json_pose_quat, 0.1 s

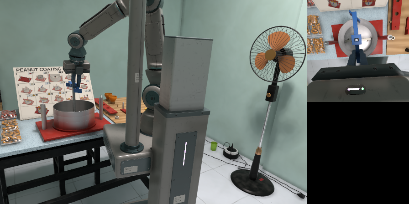R 313 328 234, 25 6 -97, 25 -97 0, 11. Base. Camera -785 360 489, 89 -36 -29, -35 -93 7
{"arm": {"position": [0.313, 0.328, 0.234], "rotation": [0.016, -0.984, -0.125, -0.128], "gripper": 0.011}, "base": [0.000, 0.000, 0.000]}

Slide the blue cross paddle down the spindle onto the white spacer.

{"arm": {"position": [0.313, 0.328, 0.226], "gripper": 0.000}}
